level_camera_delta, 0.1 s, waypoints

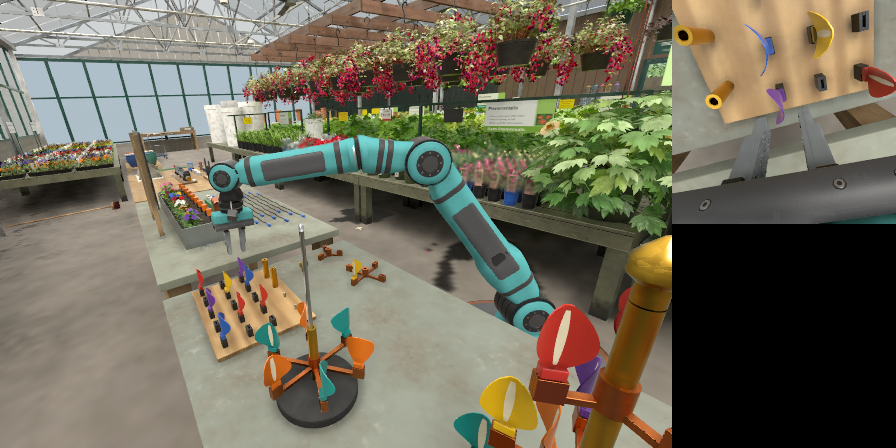R -326 382 849, -5 100 -3, -84 -6 -54, 29. Base. Camera 509, -2 35 94, 100 5 0

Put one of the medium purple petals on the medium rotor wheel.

R500531498500501500500 B500500500
